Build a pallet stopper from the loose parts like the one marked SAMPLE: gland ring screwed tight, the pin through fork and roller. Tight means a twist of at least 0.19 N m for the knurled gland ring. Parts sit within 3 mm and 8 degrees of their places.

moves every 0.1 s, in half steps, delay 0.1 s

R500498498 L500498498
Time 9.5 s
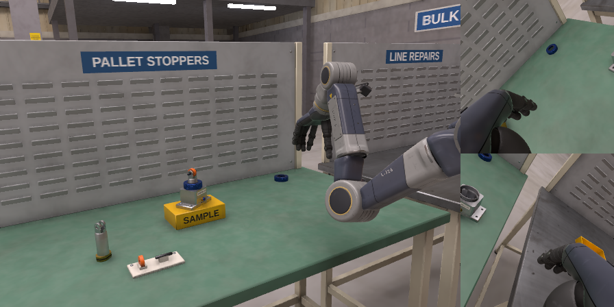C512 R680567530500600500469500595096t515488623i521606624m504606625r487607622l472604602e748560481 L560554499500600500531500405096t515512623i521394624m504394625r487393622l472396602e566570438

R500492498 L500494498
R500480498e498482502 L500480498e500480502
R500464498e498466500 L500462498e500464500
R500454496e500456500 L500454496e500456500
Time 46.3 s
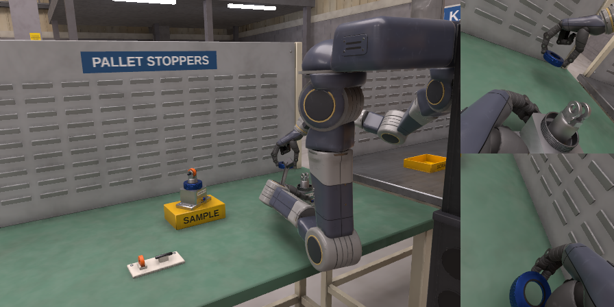C512 R554588601500600501402500520052t515515625i524581625m506581625r490543556l478542551e637547547 L557603545579542544549500413058t515490625i524417625m506416625r490457556l478458551e551590424

R508474442498438500500
R508474440498438500500
R506474440498436500500
R506476442498436500500
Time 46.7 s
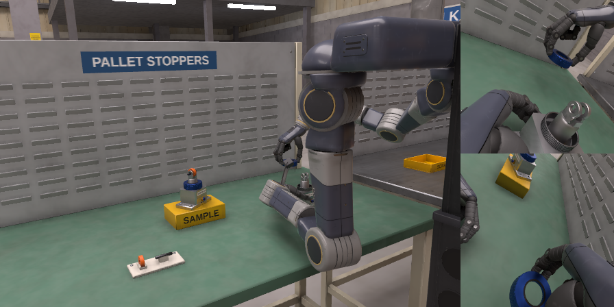C512 R555583589500600501403500474052t515515625i524581625m506581625r490543556l478542551e636546548 L557603545579542544549500413058t515490625i524417625m506417625r490457556l478458551e551590424

R506476442500438500500e477474508
R508476440500438500500
R508478440498438500500
R508480440498438500500
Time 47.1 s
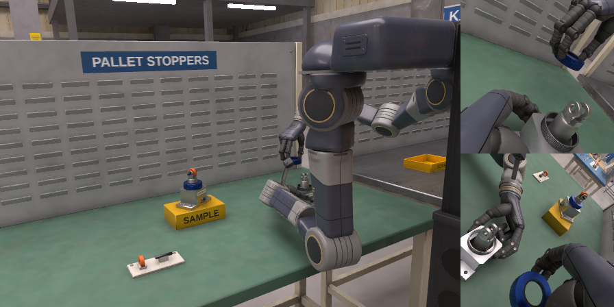C512 R557578576500600501427501432052t515515625i524581625m506581625r490543556l478542551e632541549 L557603545579542544549500413058t515490625i524417625m506417625r490457556l478458551e551590424

R508484438498440500500
R508490437500440500500
R506496436500438500500e476486500
R508500438500438498500e483468506
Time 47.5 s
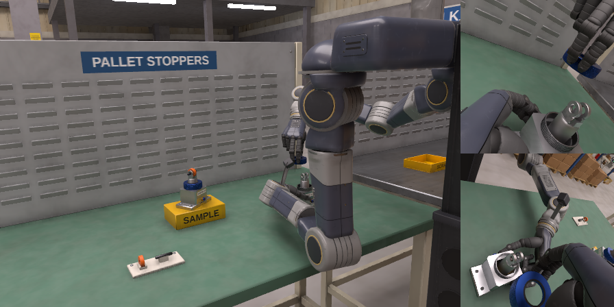C512 R559574563499600501466500406052t515515625i524581625m506581625r490543556l478542551e626540549 L557603545579542544549500413058t515490625i524417625m506417625r490457556l478458551e551590424

R508500440500440500500e487462509
R507502444498446500500e487462507
R506502456498460500500t503532492i497482497e487464507
R505500472500474500500e492476503
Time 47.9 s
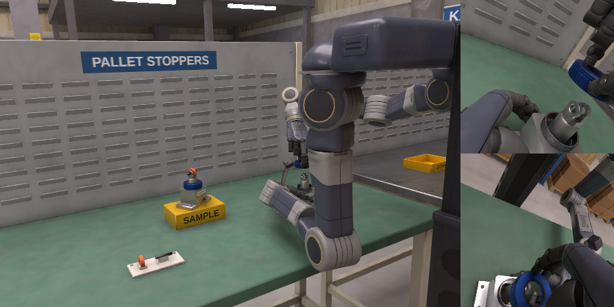C512 R560575550499600501511501401052t515515625i524581625m506581625r490543556l478542551e624533551 L557603545579542544549500413058t515490625i524417625m506416625r490457556l478458551e551590424

R503498486500488500500e492488501
Re494492501
hold
R500500498500500500500
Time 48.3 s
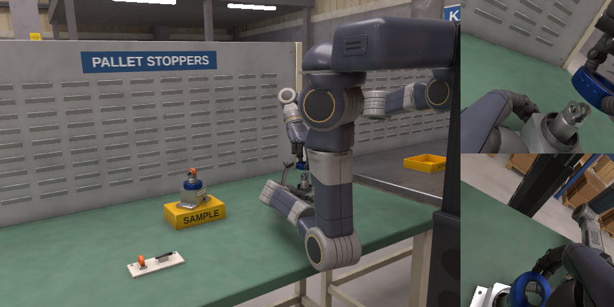C512 R561575547499600500523500403052t516515625i523581625m506581625r490543556l478542551e623529551 L557603545579542544549500413058t515490625i524417625m506416625r490457556l478458551e551590424

R500502498
R500512500500500498500e492496499
R500526502500500496500e488492499
R500542500e490502497
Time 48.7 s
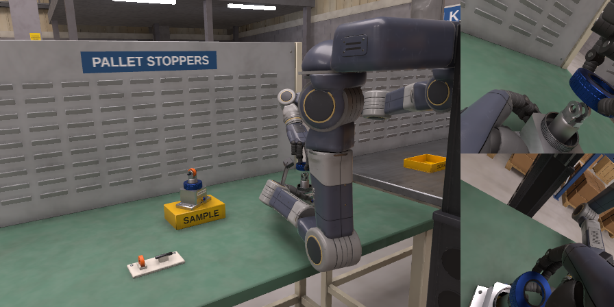C512 R561577547500600500523500403052t516515625i523581625m506581625r490543556l478542551e623528551 L557603545579542544549500413058t515490625i524417625m506416625r490457556l478458551e551590424

R502554498
R502552498
R502544498
R502532496
